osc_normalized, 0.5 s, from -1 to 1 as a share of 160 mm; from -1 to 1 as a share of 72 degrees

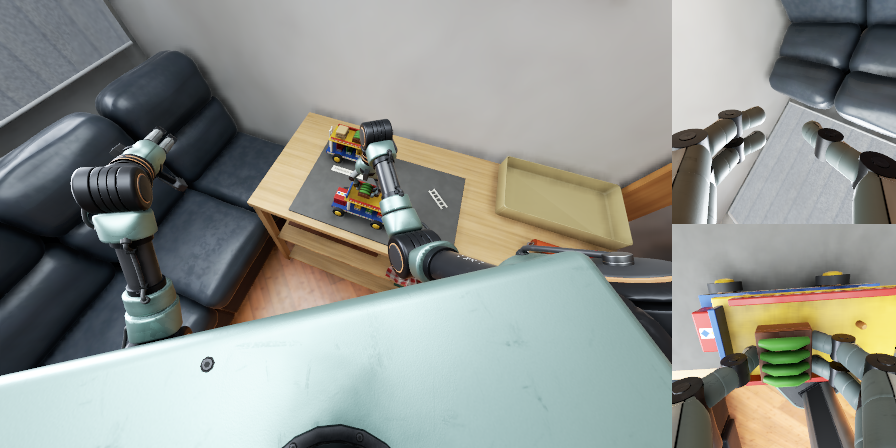R 555 -213 919, -1 -1 -100, -56 -83 1, 37, tips 0 -27 144, 12 28 146, -12 28 146. L 592 313 1182, 89 17 -43, -37 82 -44, 31, tips 0 24 145, 12 -24 147, -12 -23 146. Base. Camera 116 -13 1563, 45 -10 -89, -21 -98 0

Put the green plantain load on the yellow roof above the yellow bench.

[-0.001, 0.000, -0.086, 0.000, 0.000, 0.000, 0.64, 0.000, 0.000, 0.000, 0.000, 0.000, 0.000, 0.000, 0.000, 0.000, 0.000, 0.000, 0.000, 0.000, 0.000, 0.000, 0.52, 0.000, 0.000, 0.000, 0.000, 0.000, 0.000, 0.000, 0.000, 0.000, 0.000, 0.000, 0.000]
